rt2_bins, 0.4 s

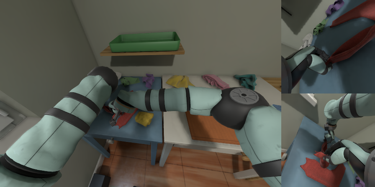R 453 267 847, 5 9 -99, 42 90 10, 0, tips 14 38 103, 19 48 105, 4 45 104. L 528 448 750, 0 0 -100, -100 0 0, 5, tips 15 -37 99, 17 -52 103, 4 -58 103. Base. Head 17 29. Camera 219 29 1257, 68 26 -68, 29 -96 -8

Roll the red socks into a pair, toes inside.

0 128 128 128 128 128 128 255 128 128 128 128 128 128 128 128 128 128 128 128 128 128 128 131 126 146 133 128 115 131 128 120 130 128 128 128 128 128
